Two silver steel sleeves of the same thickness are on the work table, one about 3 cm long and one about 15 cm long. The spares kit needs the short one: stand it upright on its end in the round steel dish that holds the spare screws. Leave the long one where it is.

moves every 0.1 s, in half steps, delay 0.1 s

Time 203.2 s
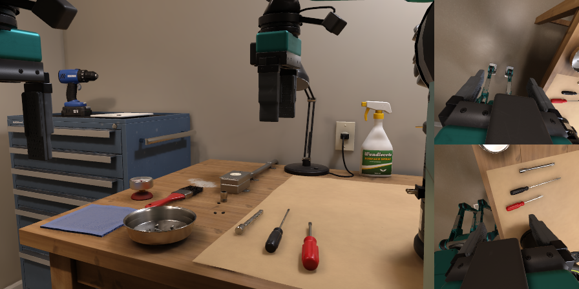C509 R529508394500600500542500591094e602454393 L448516333500600500542500591094e449471260

hold
R499506508
R499516522
R496532544502502502500
R491544563503506505500
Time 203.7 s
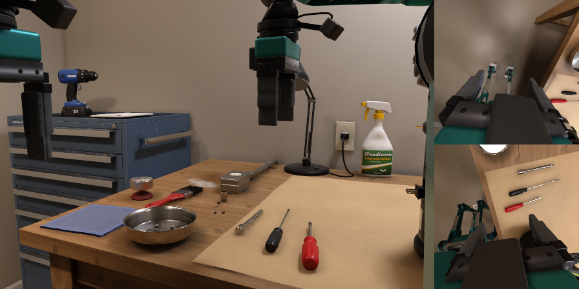C509 R528511398500600501542500591094e602455394 L448516333500600500542500591094e449471260

R489552579505508507500
R488556589507510509500
R491542567505508507500
R494518529503504505500e500530512
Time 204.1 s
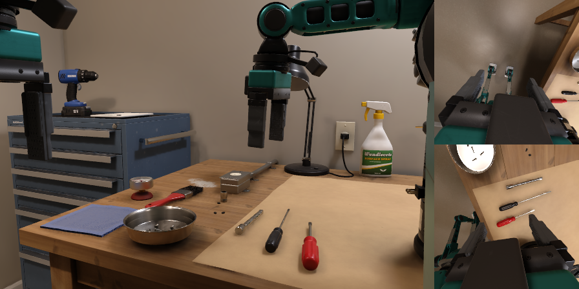C509 R526522415495600504548499588094e601462397 L448516333500600500542500591094e449471260

R497502506e505536511
R498506512502502500460e501534510
R489526549503506505460
R480544584507512509460
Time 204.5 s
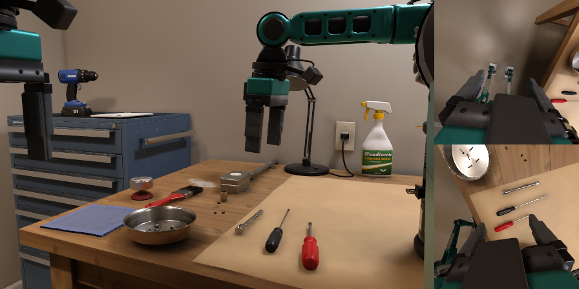C509 R525524420493600506550498587094e601469400 L448516333500600500542500591094e449472260

R477548598507514511460
R472544601509512511463
R468540603509512511500
R468540603509512511500e445626519
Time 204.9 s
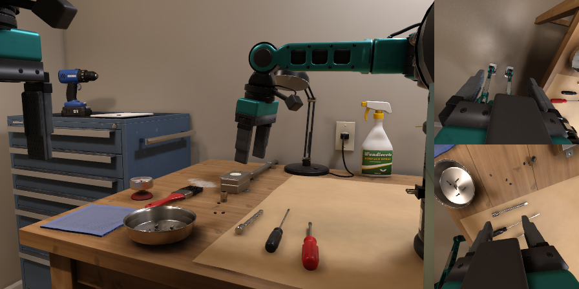C509 R520534441486598512558499581060e596482405 L448515333500600500542500591094e449472260

R468538603509514511500e434600511
R464534602509514509500
R504506503500500498500 L502500502
hold
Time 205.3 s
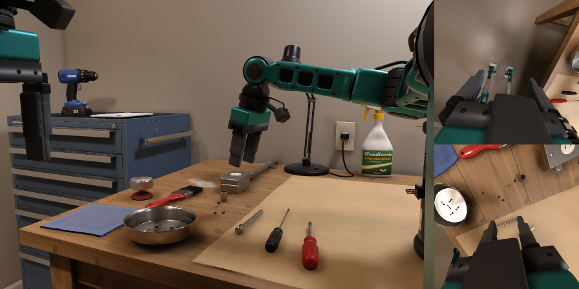C509 R517538452483597515562498578046e589498407 L448516333500600500542500591094e449472260

R498502502
hold
R496506499
R499504504500500500500
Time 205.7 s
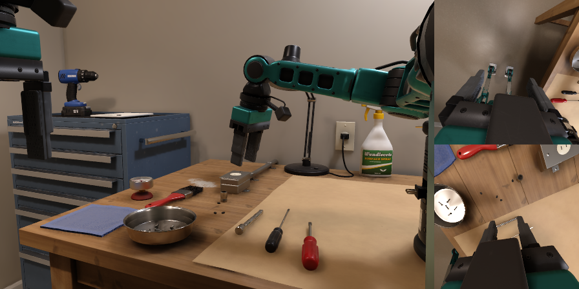C509 R518538453484597516562497578046e588498407 L449515332500600500542500591094e449471260

Re502492500
Re504484501
hold
hold
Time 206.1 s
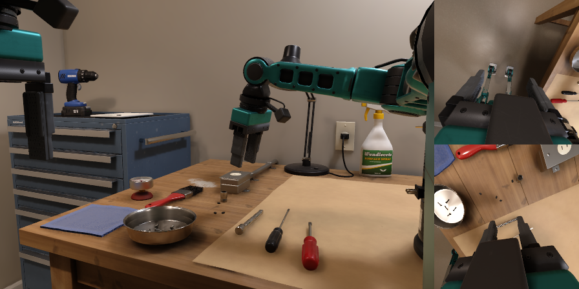C509 R517538453484597516562497578046e589496407 L448515333500600500542500591094e449472260

hold
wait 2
R500498500 L500500500
R500488500e500488500 L500490500e500490500
R500472500e500472500 L500472500e500472500
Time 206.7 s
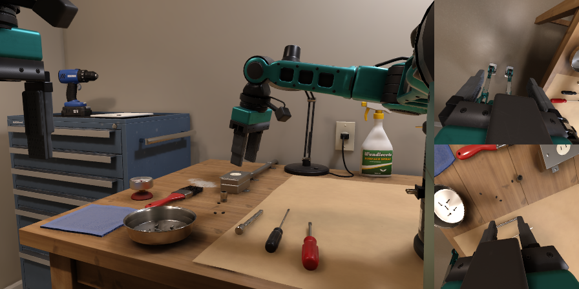C509 R517538453484597516562497578046e589496407 L448515333500600500542500591094e449471260

R500460500e500462500 L500458500e500460500
R500456500e500458500 L500456500e500456500
R500460500e500458500 L500460500e500458500
R500470500e502462500 L500470500e498466500
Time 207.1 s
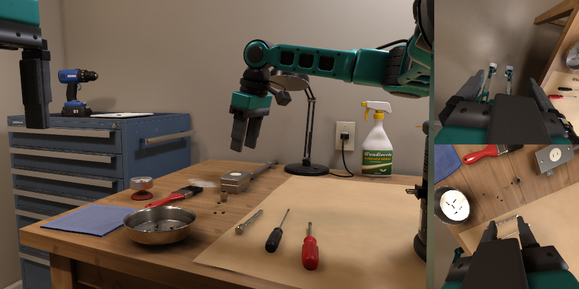C509 R517528453484597516562497578046e589488407 L448506333500600500542500591094e449463260

R500486500 L500486500
hold
hold
hold
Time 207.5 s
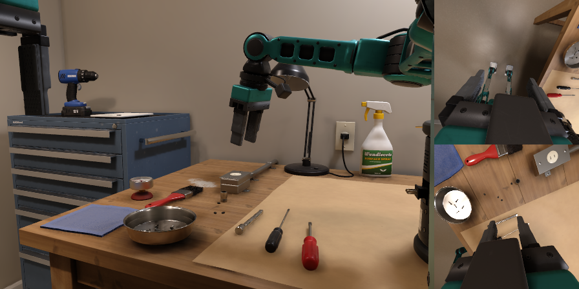C509 R517526453484597516562497578046e589483407 L448503333500600500542500591094e449459260

hold
R494500517
R487500537
R476504557502504502500
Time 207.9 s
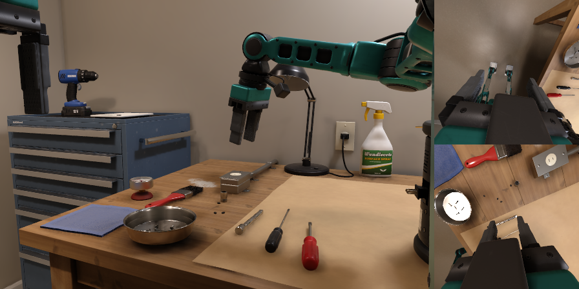C509 R517525456484597516562498578046e587485407 L448503333500600500542500591094e449459260

R469506577503506506500
R464522586505506507500
R464542586507508507500
R472568569507508507500
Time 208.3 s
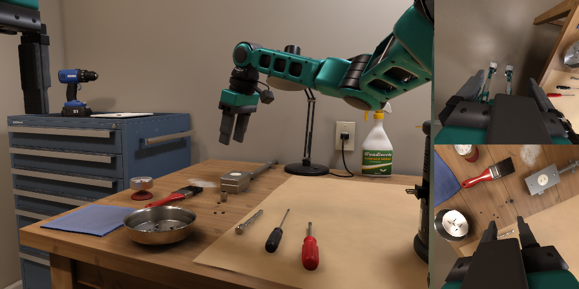C509 R510529472480596518566499575046e571493409 L448503333500600500542500591094e449459260

R481588548507508507500
R490598529505508507500
R496596516505506507500
R501580506
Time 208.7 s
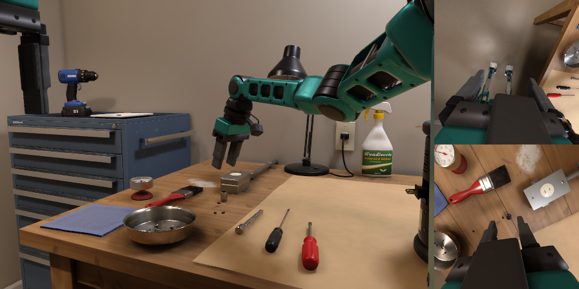C509 R506548481476595523570500572046e559498408 L448503333500600500542500591094e449459260

R502558502502502500500
R500532500
R500512500
hold
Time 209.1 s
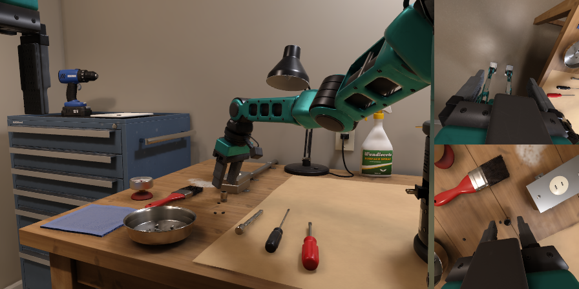C509 R506559482476594524571500571046e557502406 L448503333500600500542500591094e449459260

hold
hold
R502510500
R504522499
R502528498
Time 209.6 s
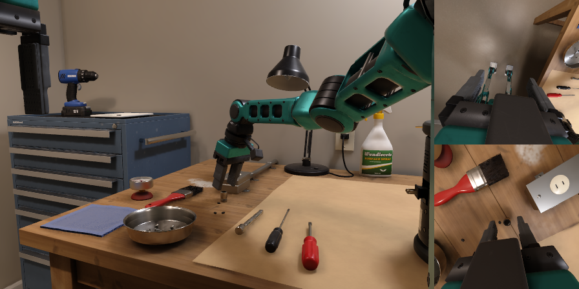C509 R506561482476594524571500571046e557503406 L448503333500600500542500591094e449459260

R502528498
R500524500
R502520500
R500510500
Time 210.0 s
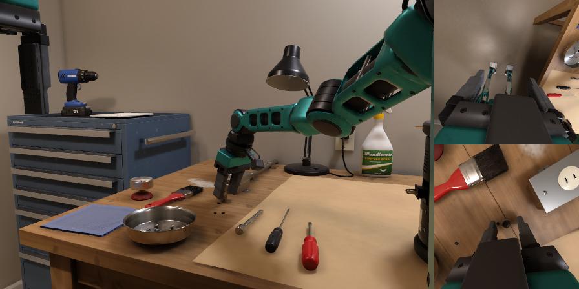C509 R507567482476594524571500571046e556504405 L448503333500600500542500591094e449459260

hold
R500500500
R500500500500500500460
R500500500500500500460
R500500500500500500460
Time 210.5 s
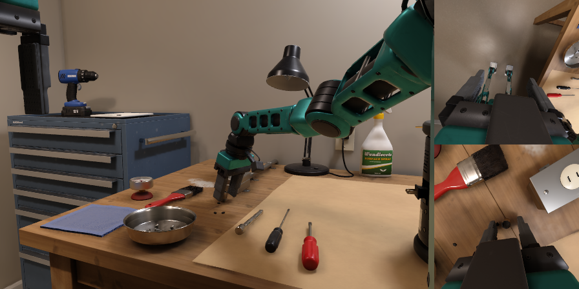C509 R507568482476594524571500571045e555505405 L448503333500600500542500591094e449459260

R500500500500500500464
hold
hold
hold
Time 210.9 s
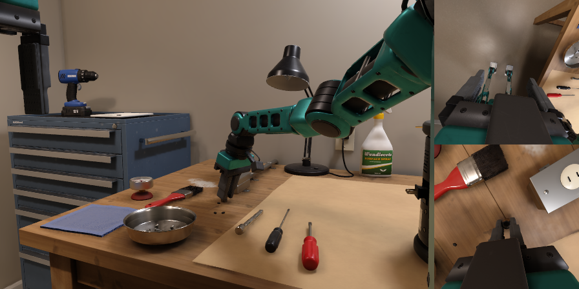C509 R507568482476594524571500571017e555505405 L448503333500600500542500591094e449459260

hold
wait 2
R500488500
R498472500
R487456492
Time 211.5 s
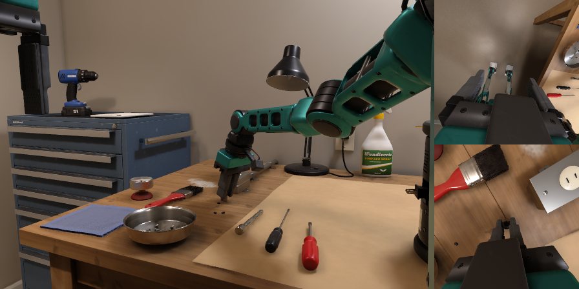C509 R507566482476594524571500571016e556505405 L448503333500600500542500591094e449459260

R472448482
R451446471
R433450459
R426460448e486496500
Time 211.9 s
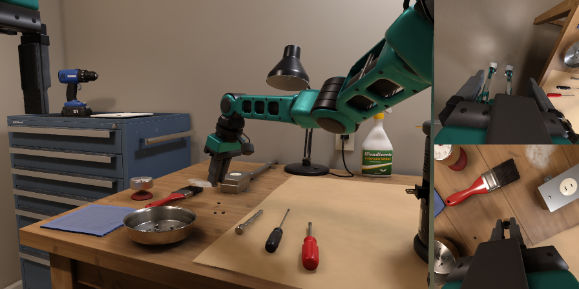C509 R498554477476594524571500571016e558503405 L449503333500600500542500591094e449459260

R429468440
R435476433
R440484423
R449492414
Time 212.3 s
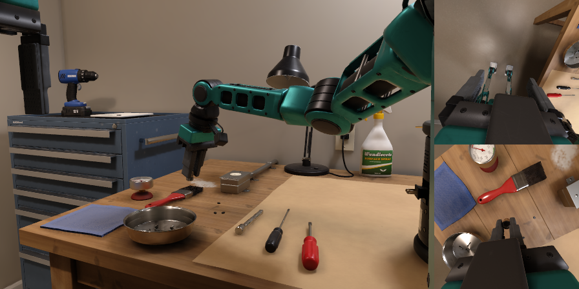C509 R483548463476594525571499571016e555504405 L448503333500600500542500591094e449459260

R458496411
R468500407
R475502404
R481502403
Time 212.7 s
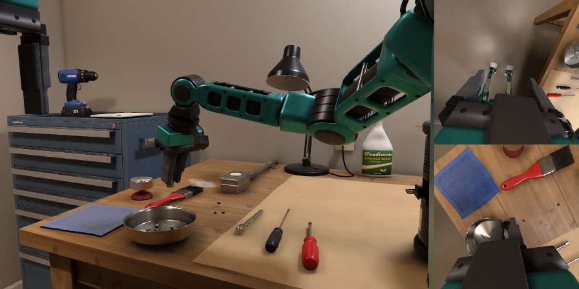C509 R474547442476594525571499571016e555508403 L448503333500600500542500591094e449459260

R487502403
R494508408
R497514417e505514493
R496520441
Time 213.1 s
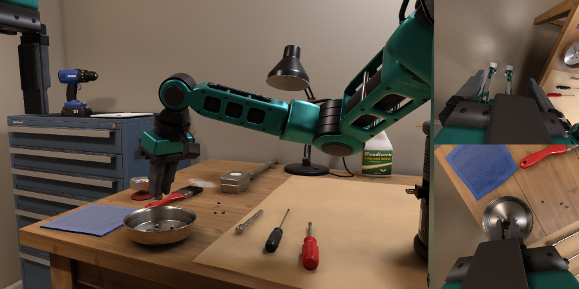C509 R472548421476594525571500571016e556513401 L448503333500600500542500591094e449459260

R497526465
R498520486
R501508496
R502502500
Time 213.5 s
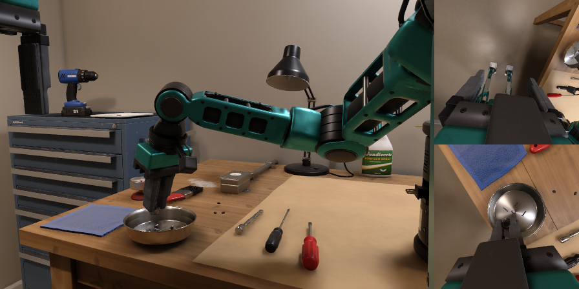C509 R471553414476594524571500571016e557515399 L448503333500600500542500591094e449459260

hold
R500500502
hold
R500502500
R500510500
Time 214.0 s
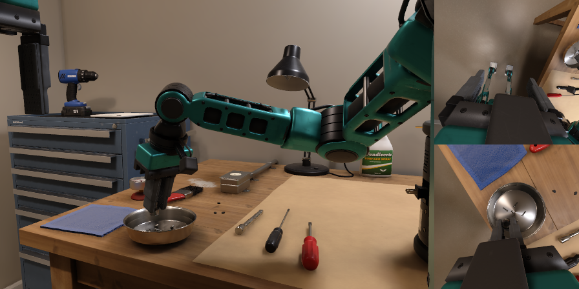C509 R472553415476594524571500571016e557515399 L448503333500600500542500591094e449459260

R500522500
R500534502
R502542502
R502536500
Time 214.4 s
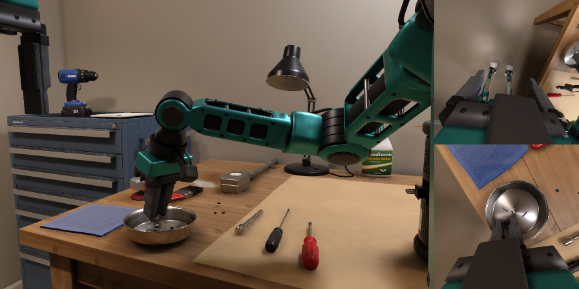C509 R471557415476594524571500571016e557517399 L448503333500600500542500591094e449459260

R500524500
R500516500
R500512500
R500508500
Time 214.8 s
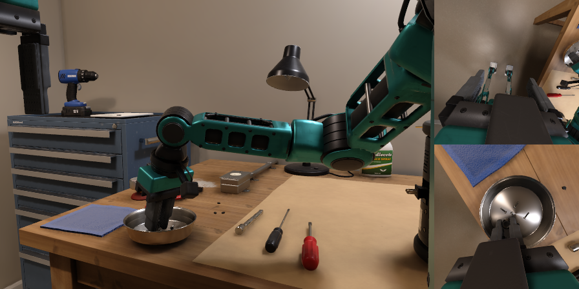C509 R472564415476594524571500571016e558519397 L448503333500600500542500591094e449459260

hold
hold
R500502500500500500515
hold
hold
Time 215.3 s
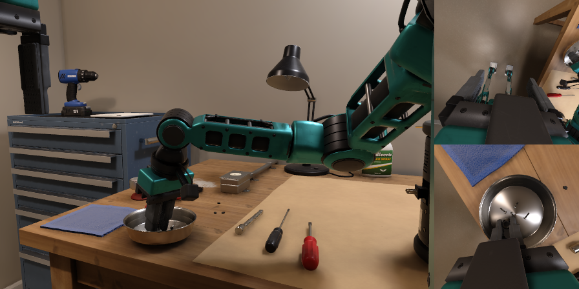C509 R472564415476594525571500571016e558519397 L448503333500600500542500591094e449459260

hold
hold
R500500500
R500498500
R500490500
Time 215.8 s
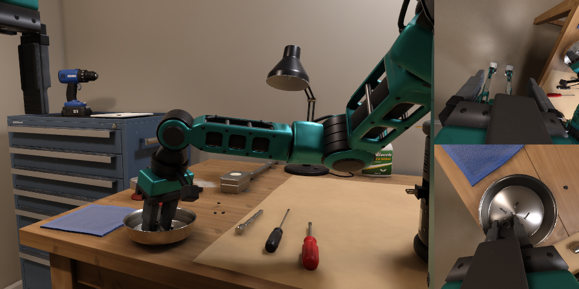C509 R472564415476594525571500571031e558519397 L448503333500600500542500591094e449459260

R500478500
R500462500
R500448500498500500540
R500432500498500500540
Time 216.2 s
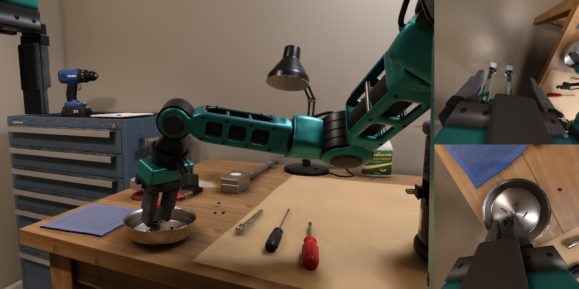C509 R472558415476594524571500571031e558517398 L448503333500600500542500591094e449459260

R500420500500500500540
R500420500500500500540
R500430500500500498540
R500446500500500498540
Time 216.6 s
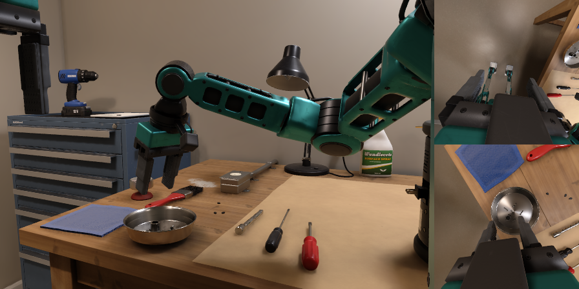C509 R472541415476594524571500571054e556513401 L448503333500600500542500591094e449459260

R500464500500500500535
R500484500
hold
hold
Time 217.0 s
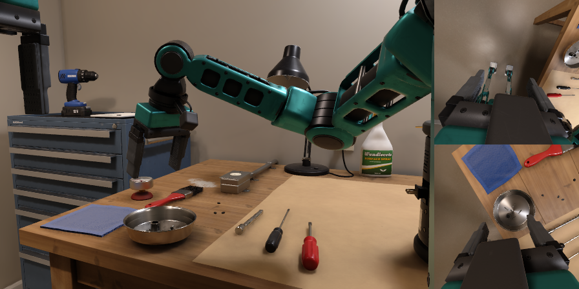C509 R472534415476594524571500571090e554510402 L448503333500600500542500591094e449459260

hold
hold
hold
hold
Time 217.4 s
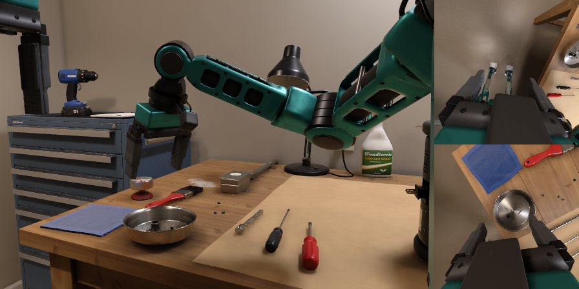C509 R472535415476594524571500571094e553510402 L448503333500600500542500591094e449459260

hold
hold
hold
hold
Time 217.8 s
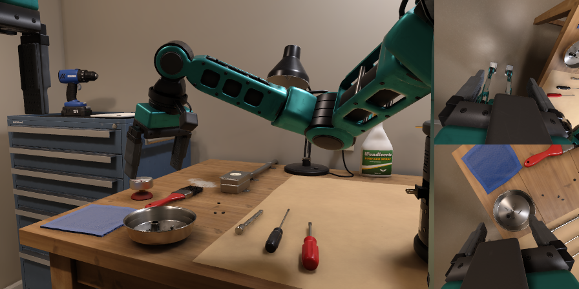C509 R472535415476594524571500571094e554510402 L448503333500600500542500591094e449459260

done
